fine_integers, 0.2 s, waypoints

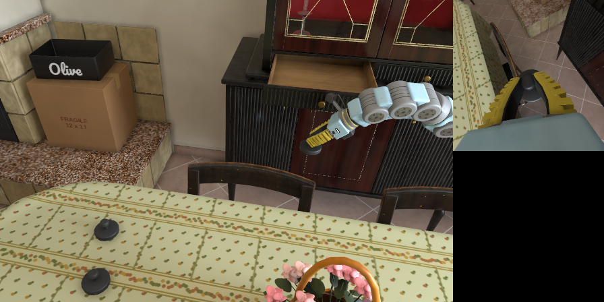R 749 -147 164, 60 -31 -73, -45 -89 0, 19. Base. Camera 1065 753 810, -3 -79 -61, -100 4 1
74859,-14676,16418,26998,-6492,10555,1871,0,0,0

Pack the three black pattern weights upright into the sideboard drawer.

76871,-16982,21568,26643,-7082,10523,430,-4,2,0
